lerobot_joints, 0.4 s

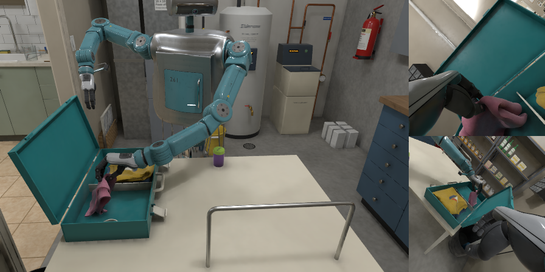R joints 45 109 -57 133 97 -33 -10, 334 -359 1044, 0 0 -100, 82 57 1, 34, tips 15 23 124, 21 71 125, 4 71 126. L joints 54 3 -48 41 114 -29 -85, 636 -51 921, 34 -51 -79, -43 66 -62, 5, tips 13 -35 124, 22 -54 126, 4 -56 126. Torso joints 368. Base. Camera 1221 573 1477, -82 -35 -45, -39 92 1
{"right_j1.pos": 45.0, "right_j2.pos": 108.7, "right_j3.pos": -56.7, "right_j4.pos": 133.3, "right_j5.pos": 97.3, "right_j6.pos": -32.6, "right_j7.pos": -10.4, "right_grip.pos": 35, "right_thumb_x.pos": 15.1, "right_thumb_y.pos": 22.6, "right_thumb_z.pos": 124.0, "right_index_x.pos": 20.8, "right_index_y.pos": 71.1, "right_index_z.pos": 125.3, "right_middle_x.pos": 3.9, "right_middle_y.pos": 71.3, "right_middle_z.pos": 125.5, "left_j1.pos": 53.7, "left_j2.pos": 2.9, "left_j3.pos": -48.4, "left_j4.pos": 41.1, "left_j5.pos": 114.3, "left_j6.pos": -28.8, "left_j7.pos": -84.7, "left_grip.pos": 5, "left_thumb_x.pos": 12.8, "left_thumb_y.pos": -35.0, "left_thumb_z.pos": 124.5, "left_index_x.pos": 21.7, "left_index_y.pos": -54.1, "left_index_z.pos": 126.2, "left_middle_x.pos": 3.6, "left_middle_y.pos": -55.6, "left_middle_z.pos": 126.3, "t1.pos": 368.5, "forward.pos": 0.0, "left.pos": 0.0, "turn_left.pos": 0.0}

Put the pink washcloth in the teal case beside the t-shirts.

{"right_j1.pos": 45.1, "right_j2.pos": 108.9, "right_j3.pos": -56.6, "right_j4.pos": 133.3, "right_j5.pos": 97.5, "right_j6.pos": -32.7, "right_j7.pos": -10.5, "right_grip.pos": 35, "right_thumb_x.pos": 15.3, "right_thumb_y.pos": 22.5, "right_thumb_z.pos": 124.5, "right_index_x.pos": 20.8, "right_index_y.pos": 71.2, "right_index_z.pos": 125.3, "right_middle_x.pos": 4.0, "right_middle_y.pos": 71.4, "right_middle_z.pos": 125.5, "left_j1.pos": 54.2, "left_j2.pos": 7.0, "left_j3.pos": -52.9, "left_j4.pos": 43.2, "left_j5.pos": 111.5, "left_j6.pos": -31.9, "left_j7.pos": -78.7, "left_grip.pos": 0, "left_thumb_x.pos": 17.6, "left_thumb_y.pos": -57.5, "left_thumb_z.pos": 116.2, "left_index_x.pos": 19.4, "left_index_y.pos": -39.1, "left_index_z.pos": 119.2, "left_middle_x.pos": 4.7, "left_middle_y.pos": -47.0, "left_middle_z.pos": 121.8, "t1.pos": 367.4, "forward.pos": 0.0, "left.pos": 0.2, "turn_left.pos": 0.0}
